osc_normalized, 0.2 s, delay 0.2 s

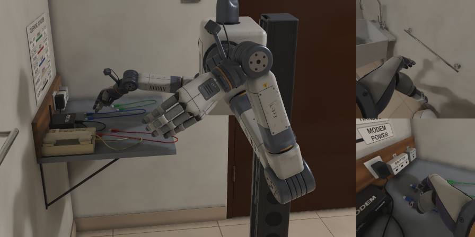R 576 -495 831, 60 24 -76, 37 -93 0, 15, tips 15 26 124, 15 69 125, 6 43 73, -10 40 66, -22 39 60. L 241 502 1167, 72 -39 -57, -43 -90 8, 96, tips 15 12 123, 21 -106 124, 4 -106 125, -13 -107 122, -28 -104 102. Base. Camera 202 1430 1499, 0 -94 -35, -100 0 -2

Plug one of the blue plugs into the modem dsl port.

[0.023, 0.010, -0.055, 0.000, 0.000, 0.000, 0.70, 0.000, 0.000, 0.000, 0.000, 0.000, 0.000, 0.000, 0.000, 0.000, 0.000, 0.000, 0.000, 0.000, 0.000, 0.000, 0.000, 0.000, 0.000, 0.000, 0.000, 0.000, -1.00, 0.000, 0.000, 0.000, 0.000, 0.000, 0.000, 0.000, 0.000, 0.000, 0.000, 0.000, 0.000, 0.000, 0.000, 0.000, 0.000, 0.000, 0.000]
